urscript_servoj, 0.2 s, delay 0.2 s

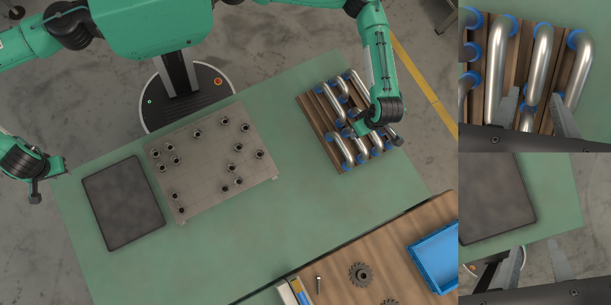R joints 81 85 -78 122 -89 93 -143, 432 -442 1038, -1 0 -100, 0 -100 0, 35. L joints 72 71 -72 87 84 -90 25, 580 538 985, 0 0 -100, 16 -99 0, 42. Torso joints 674. Base. Camera 771 20 2081, -23 6 -97, 30 95 -1
servoj([1.4072, 1.4863, -1.3608, 2.1295, -1.5533, 1.6274, -2.4953]) # right
rq_move(173) # right
servoj([1.2483, 1.2307, -1.2501, 1.5269, 1.4646, -1.5768, 0.4352]) # left
rq_move(158) # left
set_torso([0.674])
set_base([0.000, 0.000, 0.0000])

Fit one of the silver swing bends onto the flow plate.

servoj([1.4097, 1.4865, -1.3589, 2.1307, -1.5513, 1.6311, -2.4941]) # right
servoj([1.2512, 1.1728, -1.3151, 1.4317, 1.4561, -1.5102, 0.3939]) # left
set_torso([0.673])
set_base([0.000, 0.000, -0.0002])
